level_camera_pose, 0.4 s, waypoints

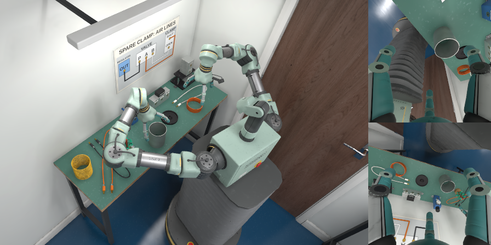R 219 991 1002, 0 100 0, -80 0 -60, 142, tips 0 -82 147, 71 41 147, -71 41 147. L -7 1127 859, 31 95 8, -67 16 72, 142, tips 0 82 147, 71 -41 147, -71 -41 147. Base. Camera 2188, 11 78 62, 99 -14 0
R555748501500600500420500440142t500500500i500500500m500500500 L498782465531595508433516572142t500500500i500500500m500500500 B500500500

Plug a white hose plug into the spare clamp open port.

L496776472500600500421500561142
